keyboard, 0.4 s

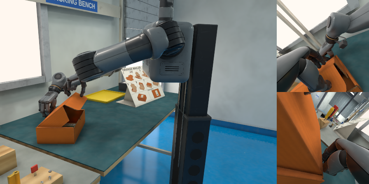R -468 421 1075, -4 99 -16, -28 -17 -94, 0, tips 16 40 123, 24 52 124, 6 50 124, -13 41 61. L -322 293 1078, -11 99 -1, 99 11 6, 47, tips 17 -14 124, 26 -78 125, 6 -77 125, -13 -40 67. Base. Camera 1299, 1 24 97, 100 -4 0

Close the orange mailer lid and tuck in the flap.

L> d3 f25 k1 j15 x15 thumb 0 -2 0
